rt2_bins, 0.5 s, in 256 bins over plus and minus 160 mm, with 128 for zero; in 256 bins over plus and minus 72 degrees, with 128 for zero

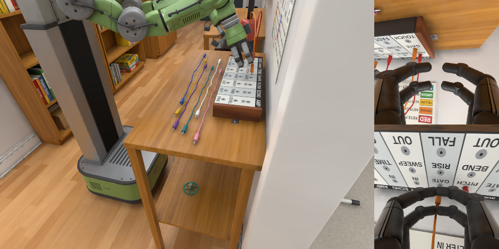R 677 -3 853, 47 -13 -87, -1 99 -15, 0, tips 18 -5 131, 18 4 132, -18 6 129, -18 -7 130. L 605 254 886, 75 -13 -64, 17 99 -1, 16, tips 18 16 131, 18 -16 131, -18 -16 130, -18 16 131. Base. Camera 689 -800 1183, -25 75 -61, 96 28 -4

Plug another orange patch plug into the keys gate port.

0 128 128 119 127 128 128 255 128 128 128 128 128 128 128 128 128 128 128 128 128 128 128 128 128 128 222 128 128 128 128 128 128 128 128 128 128 128 128 128 128 128
